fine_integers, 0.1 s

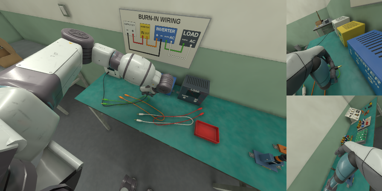R 361 -540 302, 87 45 -19, 43 -89 -13, 119, tips 21 -14 152, 30 130 154, 6 130 155. L 637 212 45, 19 1 -98, 8 -100 0, 0, tips 24 -46 132, 27 -71 135, 9 -56 78. Base. Head 26 51. Camera 191 33 622, 57 28 -77, 44 -90 0
36110,-54041,30223,-21387,-3699,-17103,11900,2128,-1361,15190,2995,12958,15361,574,13024,15452,63703,21166,4515,-31195,-1258,-3018,0,2356,-4582,13180,2717,-7087,13452,856,-5621,7827,0,0,0,4527,8857

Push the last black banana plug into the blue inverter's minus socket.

36130,-54011,30196,-21387,-3699,-17103,11900,2124,-1353,15192,2996,12955,15362,572,13023,15453,64239,21205,4315,-31196,-1265,-3014,0,2703,-6430,12230,3119,-5243,12385,859,-5625,7820,3,-5,-4,4519,8855
